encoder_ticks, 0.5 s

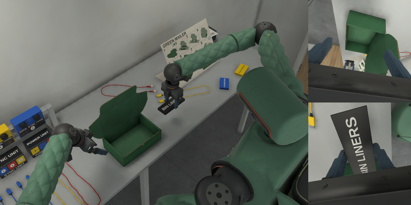R joints 94 52 -104 123 86 -80 -18, 633 -198 146, 0 -1 -100, -100 1 0, 55. L joints 103 69 -111 119 118 -56 -53, 648 270 217, -1 -58 -82, 100 -2 0, 110. Torso joints 685. Base. Camera -109 674 1296, 50 -50 -71, -71 -70 0
3118,2643,865,3450,3024,1137,1841,55,3225,2838,789,3406,3385,1411,1443,110,685,0,0,2048

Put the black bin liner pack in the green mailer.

3103,2481,880,3401,3030,1140,1960,52,3221,2838,787,3406,3381,1416,1442,110,691,0,0,2048
